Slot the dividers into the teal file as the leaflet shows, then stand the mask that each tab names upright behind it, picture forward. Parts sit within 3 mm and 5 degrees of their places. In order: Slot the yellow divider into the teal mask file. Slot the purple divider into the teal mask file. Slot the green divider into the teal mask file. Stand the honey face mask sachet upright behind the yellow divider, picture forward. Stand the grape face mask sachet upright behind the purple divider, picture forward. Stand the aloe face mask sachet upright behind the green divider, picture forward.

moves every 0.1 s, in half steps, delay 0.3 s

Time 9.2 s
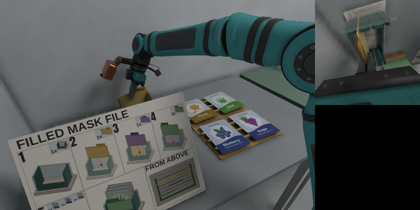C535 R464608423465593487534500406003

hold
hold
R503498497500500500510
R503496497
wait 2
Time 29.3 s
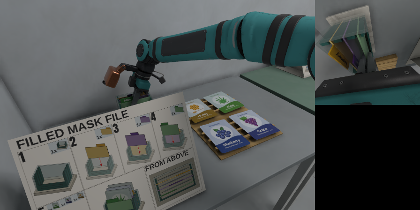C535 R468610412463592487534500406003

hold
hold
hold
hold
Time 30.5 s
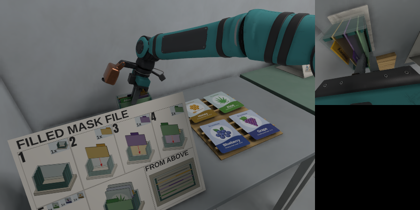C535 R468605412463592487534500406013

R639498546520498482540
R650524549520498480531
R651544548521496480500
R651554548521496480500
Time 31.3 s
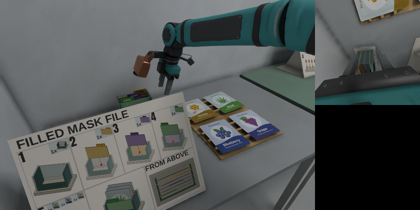C535 R504601425478598502538510408056

R602548531515498487500
R575534522511498490500
R544520513
hold
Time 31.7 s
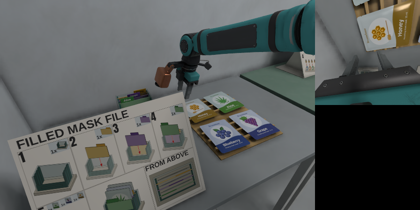C535 R525611432488599512540516410056

R510502502
R504498500501500498500
hold
hold
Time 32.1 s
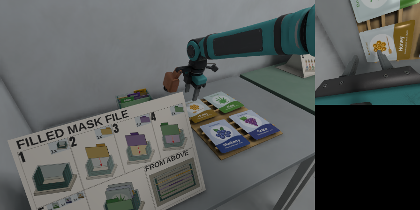C535 R533615434492598515541518411056

hold
R501516498
R501534498
R501550498
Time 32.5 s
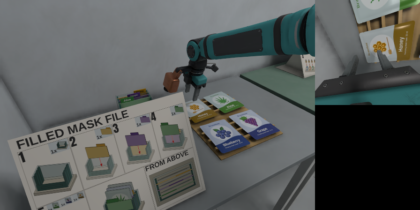C535 R533615435492598516542517411056

R501556498
R501548498
R501538498
R502522496
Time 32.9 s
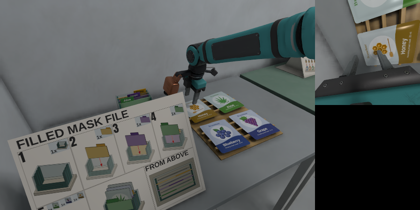C535 R533621435492598516542517411056

hold
hold
R503500499500500500491
hold
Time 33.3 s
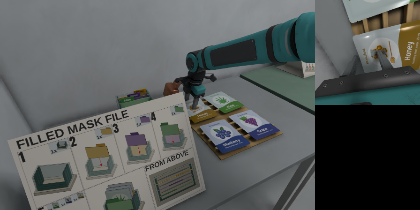C535 R533627434493599516542517411056

hold
hold
hold
R505498489
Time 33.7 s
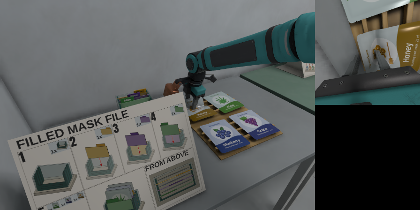C535 R533627434493599515542517411047

R508500482502500501477
R509500480
hold
hold
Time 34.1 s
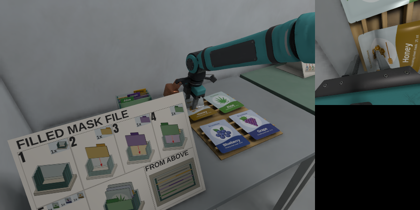C535 R533627434493599515542517411037

R503496497
R504482497
R505470494
R503464493
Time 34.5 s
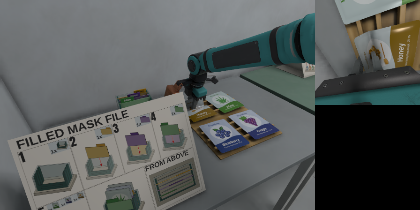C535 R534628432492598516542518411024

R503468493500500500476
R503474495
R504478495
hold
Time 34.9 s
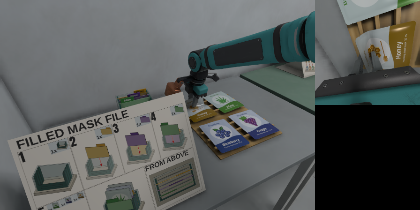C535 R534624431492598516542518411024

R504490497
hold
hold
hold
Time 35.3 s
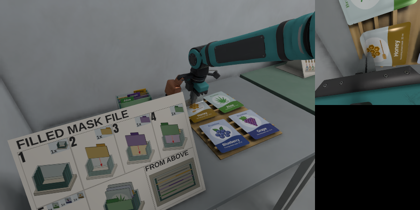C535 R535621431493598516542517411002

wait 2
R501496498500500500509
R503490495
R504480491
R507462485502500501500
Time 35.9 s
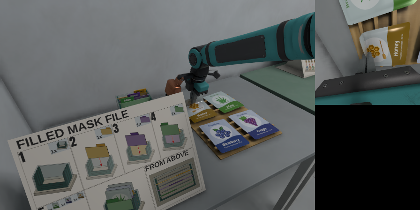C535 R535621431493598516542517411002

R511444481
R514420474505500503500
R516398466511500505500
R514376460518500508500
